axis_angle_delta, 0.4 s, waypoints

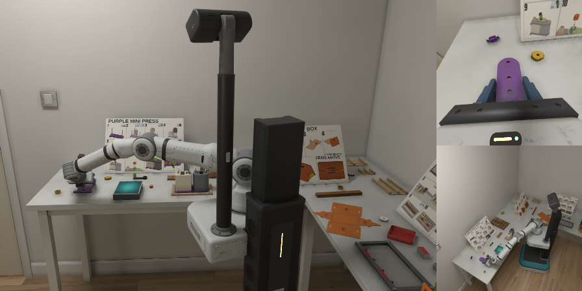R 641 570 17, 76 -24 -60, -30 -96 0, 57. Base. Camera -1054 566 711, 88 -36 -30, -37 -93 1

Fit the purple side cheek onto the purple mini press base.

position: -0.2 -0.5 1.2; rotation: -0.01 0.02 -1.00 1.0; gripper: 4.7
